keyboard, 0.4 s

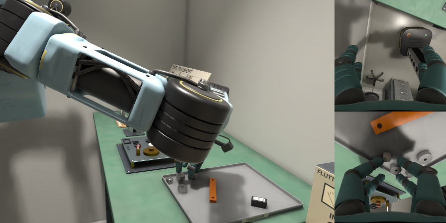R 65 340 654, -23 97 12, -47 0 -88, 22, tips 19 -19 131, 19 19 131, -19 19 131, -19 -19 131. L -405 100 1032, 0 100 0, 58 0 -81, 112, tips 19 66 131, 19 -66 131, -19 -66 131, -19 66 131. Base. Camera 373, 0 26 97, 100 -2 0

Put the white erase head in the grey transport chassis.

R> d3 f4 w4 q2
